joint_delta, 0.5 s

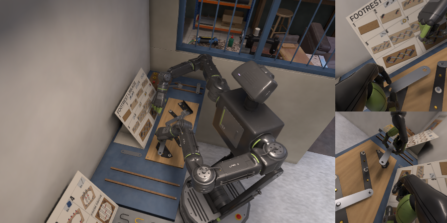R joints 102 110 -107 121 110 -60 -47, 298 -397 889, 0 1 -100, 64 77 0, 19, tips 16 23 106, 17 71 108, 7 44 74, -10 41 66, -22 39 60. L joints 86 0 -95 104 52 -66 79, 359 -193 892, -10 -13 -99, -80 60 0, 12, tips 18 -28 107, 18 -64 108, 6 -45 63, -10 -43 55, -22 -42 51. Torso joints 368. Base. Camera 699 557 1950, -30 -64 -71, -92 38 4

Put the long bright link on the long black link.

R501500503501500497502501t500500500i500500500m500500500r500500500l500500500 L463416523467548549328488t499492496i501509495m500501501r500500500l500500500 T498 B500500500
